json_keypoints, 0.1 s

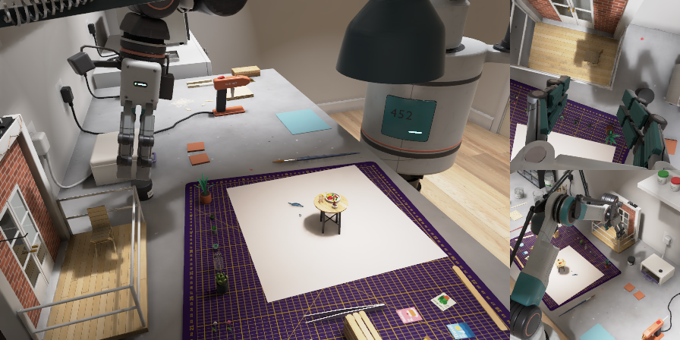R 778 -331 164, 25 -13 -96, -70 -71 -9, 82. Camera 1115 99 442, -73 -44 -52, -50 87 -4
{"arm": {"points": [748.2, -315.9, 279.2, 813.9, -295.1, 168.4, 742.3, -367.7, 159.5]}}

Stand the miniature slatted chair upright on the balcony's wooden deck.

{"arm": {"points": [738.9, -306.6, 278.5, 817.7, -272.4, 169.3, 719.7, -371.6, 157.2]}}
